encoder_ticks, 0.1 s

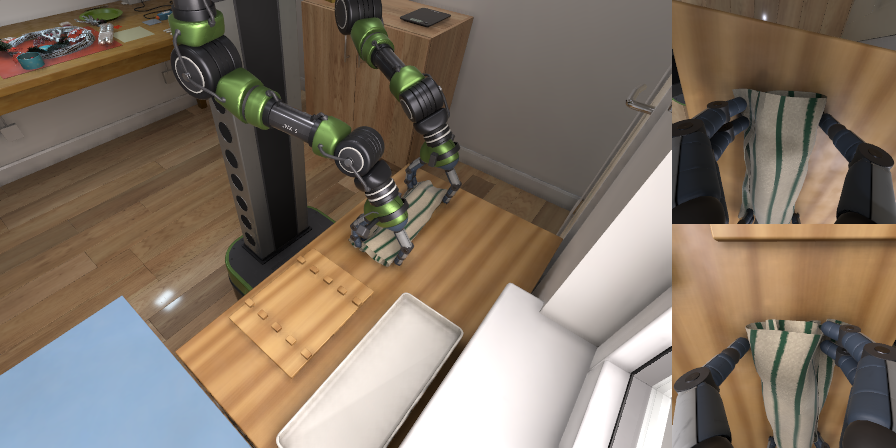R joints -15 -8 91 -7 -43 -169, 456 -129 17, -1 0 -100, -99 -13 1, 79, tips 0 -47 146, 12 48 146, -12 49 146. L joints -23 -11 93 -26 -50 -138, 425 112 17, -1 0 -100, 99 13 -1, 78, tips 0 47 146, 12 -48 146, -12 -47 147. Torso joints 718. Base. Camera 733 -570 626, -47 51 -72, 72 69 2
1876,1954,3080,1968,1557,126,79,0,-47,146,12,48,146,-12,49,146,1783,1924,3108,1757,1481,474,78,0,47,146,12,-48,146,-12,-47,147,718,0,0,2048

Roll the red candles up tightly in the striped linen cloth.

1877,1953,3079,1967,1562,126,69,0,-42,146,12,42,146,-12,44,146,1783,1923,3107,1755,1484,477,68,0,42,146,12,-42,147,-12,-42,147,717,0,0,2048
